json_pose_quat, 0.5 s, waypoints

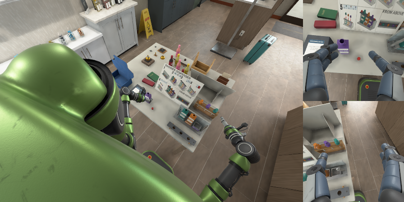R 595 -203 308, 76 -11 -64, -14 -99 0, 126, tips 0 -75 146, 12 74 147, -12 74 147. L 457 414 210, 71 1 -71, 1 -100 0, 75, tips 0 47 145, 12 -45 147, -12 -45 147. Base. Camera 84 45 1008, 39 33 -86, 65 -76 0
{"right": {"position": [0.595, -0.203, 0.308], "rotation": [0.028, 0.904, -0.065, 0.421], "gripper": 0.126, "thumb": [0.000, -0.075, 0.146], "index": [0.012, 0.074, 0.147], "middle": [-0.012, 0.074, 0.147]}, "left": {"position": [0.457, 0.414, 0.210], "rotation": [0.003, -0.924, -0.007, -0.383], "gripper": 0.075, "thumb": [0.000, 0.047, 0.145], "index": [0.012, -0.045, 0.147], "middle": [-0.012, -0.045, 0.147]}, "base": [0.000, 0.000, 0.000]}

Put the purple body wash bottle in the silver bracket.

{"left": {"position": [0.462, 0.454, 0.176], "rotation": [0.019, -0.923, -0.048, -0.382], "gripper": 0.076, "index": [0.012, -0.046, 0.146], "middle": [-0.012, -0.046, 0.147]}}
